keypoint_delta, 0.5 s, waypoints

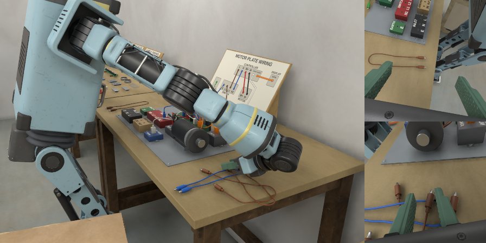R 145 488 923, -60 47 64, 73 1 68, 30. L -397 268 1643, 32 71 -62, -88 -1 -47, 99. Base. Camera 518, 0 35 94, 100 0 0

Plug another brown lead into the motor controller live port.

R486491499523522510532524500 B500500500
